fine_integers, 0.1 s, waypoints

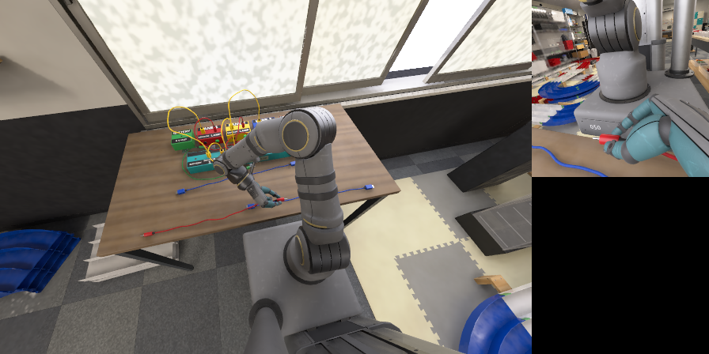R 252 47 61, -4 -80 -60, -100 6 0, 2, tips 13 29 105, 13 50 106, 6 37 54. Base. Camera 7 145 625, 52 -11 -85, -21 -98 0
25245,4662,6061,16137,-17089,8046,207,1312,2906,10467,1304,4999,10579,558,3745,5421,0,0,0

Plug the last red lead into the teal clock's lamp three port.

29153,3805,7061,16134,-21835,4066,18,1367,3558,10265,1409,4269,10364,557,3747,5479,14,-98,5
